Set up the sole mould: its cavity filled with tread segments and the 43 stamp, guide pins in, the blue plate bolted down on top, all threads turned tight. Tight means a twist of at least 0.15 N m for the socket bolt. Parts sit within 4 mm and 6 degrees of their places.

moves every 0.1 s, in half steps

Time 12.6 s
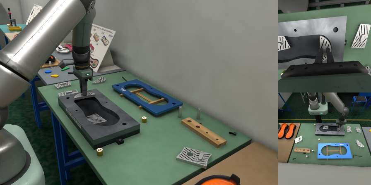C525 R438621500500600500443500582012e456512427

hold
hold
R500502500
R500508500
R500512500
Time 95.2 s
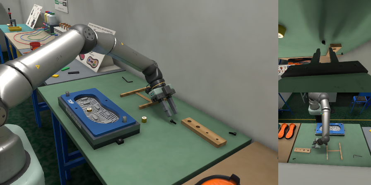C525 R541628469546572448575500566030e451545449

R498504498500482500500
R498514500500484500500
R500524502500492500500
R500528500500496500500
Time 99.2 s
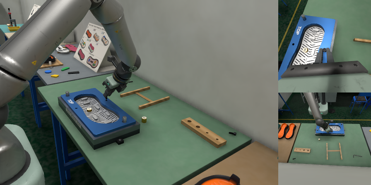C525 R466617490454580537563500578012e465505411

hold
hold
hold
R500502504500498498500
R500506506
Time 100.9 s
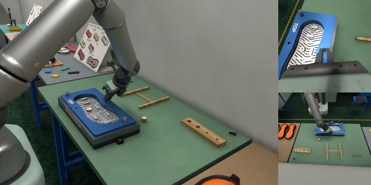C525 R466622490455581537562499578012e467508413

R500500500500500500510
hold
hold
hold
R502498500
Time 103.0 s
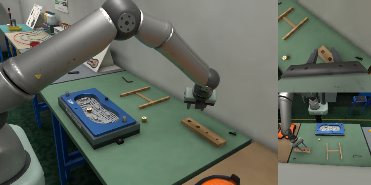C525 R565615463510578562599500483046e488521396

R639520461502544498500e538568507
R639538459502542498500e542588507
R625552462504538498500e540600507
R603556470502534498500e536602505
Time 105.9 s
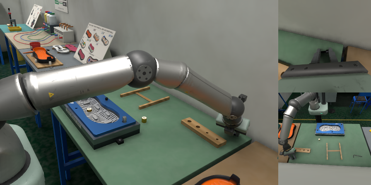C525 R601636451537577552581500441027e500552398

R492488500
R478474502500498500500
R446458501500492500500
R412456500500488500500
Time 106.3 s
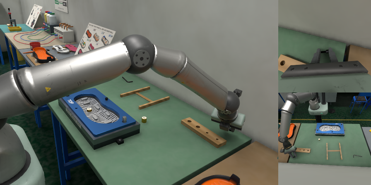C525 R592629451536576553583500444027e498542397

R382468502500484500500
R366488503500480502500e467406461
R360500503498478502500
R358502503498480502500
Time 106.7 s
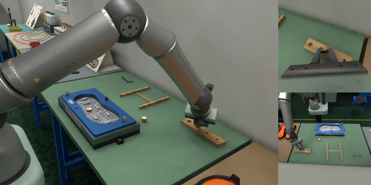C525 R564627452529577557590499456027e491521388

R358504501500480502500
R362508501500480502500
R376524502500482502500
R396536502500484500500
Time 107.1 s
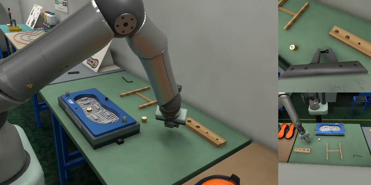C525 R535630452521577560595499469027e489514371

R432530501500488500500
R464514499
R484514504
R496516500
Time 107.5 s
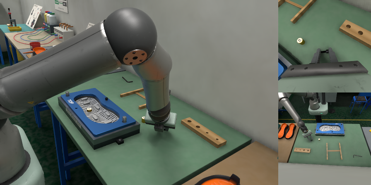C525 R528634452518577561596499472027e495524357

R502514500
R502508500
R500506500
hold
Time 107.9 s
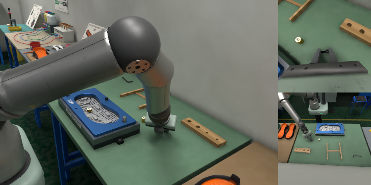C525 R528636452518577561596499472027e496527356

hold
hold
R500502500500500500514
hold
hold
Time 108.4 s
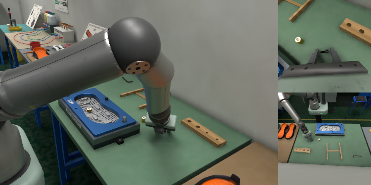C525 R528636452518577561596499472041e497527355

hold
R500496500498500502500
R500484500496504502500
R500480500490510504500
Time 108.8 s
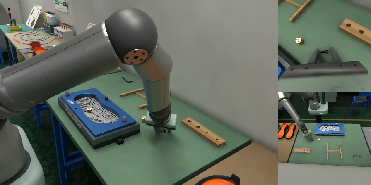C525 R529635452518578560596500472041e495523359

R500486494486516506500
R504484500484518506500
R506484494484520506500
R506478500484520506489
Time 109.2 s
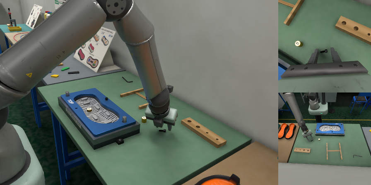C525 R529632451521584550592500461041e481507386

R506490494480522510500e426478619
R504498496478526514500e430496617
R502502494476530516500e436510609
R504504494476532516500
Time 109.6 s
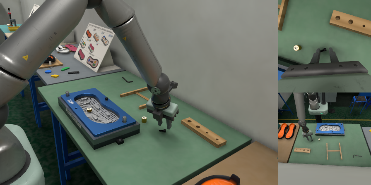C525 R530630450520593531582501442030e466505410

R504506492472540523500
R502504492465550535500
R500502492463558543500
R498502492467560547500
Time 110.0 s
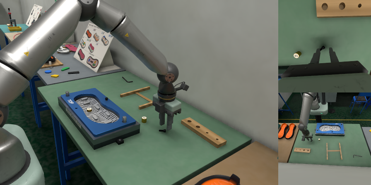C525 R530630449502600503556501417030e458517430

R496502494473562549500
R496500498479562554500
R496500504489560556500
R496498506495560556500
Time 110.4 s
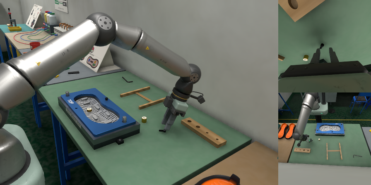C525 R530629449463593495512500401030e473536431

R496496508501556554500
R498494510507550548500
R500496506509536534500
R502498504508522520500
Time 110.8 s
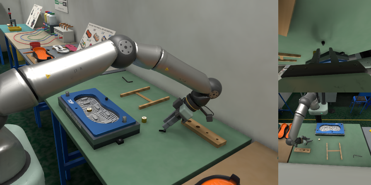C525 R529628450435575515477499403030e487548421

hold
hold
hold
hold
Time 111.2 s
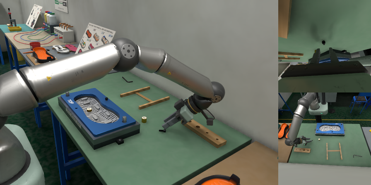C525 R529628450433572519473500404030e488549419

R500512502
R498524504500498502500
R500530504
R500526500
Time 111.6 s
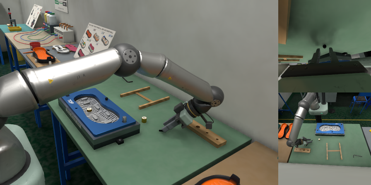C525 R529632451433572518474499403030e489553419

R500520500
R500514500
hold
hold
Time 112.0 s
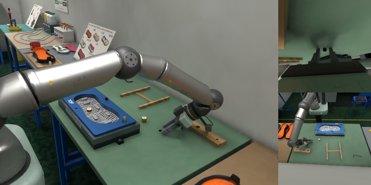C525 R529636451433572518474500403030e490555419

R500500500502500500470
hold
hold
hold
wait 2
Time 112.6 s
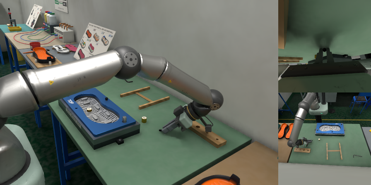C525 R529636451433571519474500403012e490555419

R492490502498500496500
R480478504496498490500e467452529
R454454511494498480500
R430434515493498472500
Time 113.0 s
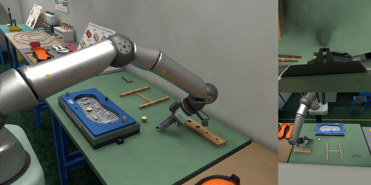C525 R526632452436575517474500403012e482543424

R404416518489496462500
R386414520487496452500
R378432522487494448500e310362516
R378460522487494450500
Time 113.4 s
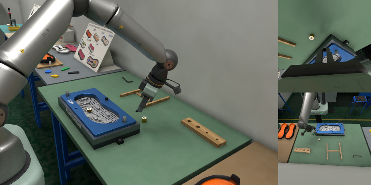C525 R500614456467594509477501403012e447510431

R382486524487496452500
R384496522487496450500e359432463
R384498522487496448500e377442450
R384498524489496448500e379462456
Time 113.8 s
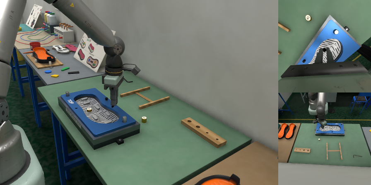C525 R475612461505600499480500402012e415494424

R379498528491496450500e373488471
R381498528491496450500e362510483
R388506524491496452500e354534493
R396520522493498456500e346562503
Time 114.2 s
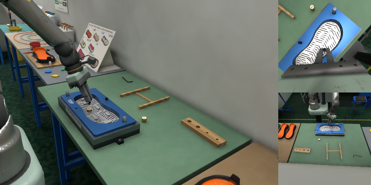C525 R452612466537593494483500401012e385496419

R414528518495498462500e364572505
R446522513496498476500e412554502
R476512506498500490500
R494506502500500498500
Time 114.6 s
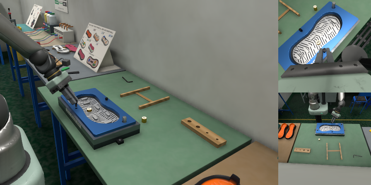C525 R436617469558581491485500401012e365507420

R498502500
hold
hold
R500502504
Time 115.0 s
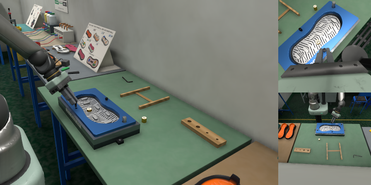C525 R436617469558581492485501401012e365507420

R500504506500500502500
R500510504
R500512500
R500512500
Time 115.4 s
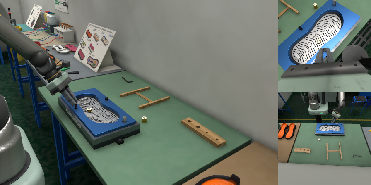C525 R436618470557582492485500401012e365508421

R502512500
R502510500
R500508500
R500508500
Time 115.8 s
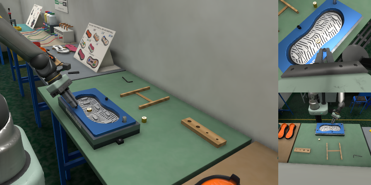C525 R436621470557582492485500401012e365510423

R500506500
hold
hold
R498500500500500500510
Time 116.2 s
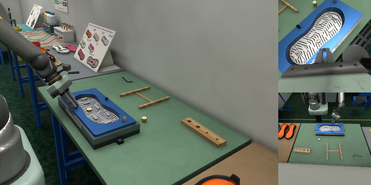C525 R436622470557582492485501401012e365510423

hold
R500500500
hold
R500498500
R500492500
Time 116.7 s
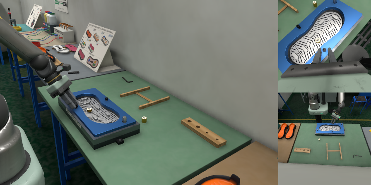C525 R436621470557582492485501401022e365510423

R500478500
R500448500
R500416500
R500392500
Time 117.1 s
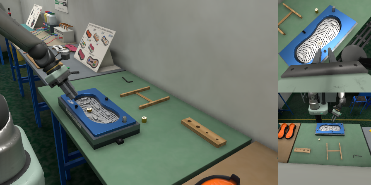C525 R436610470557582492485501401022e366503417

R500384500
R502390498
R502404500e537454451
R500434500
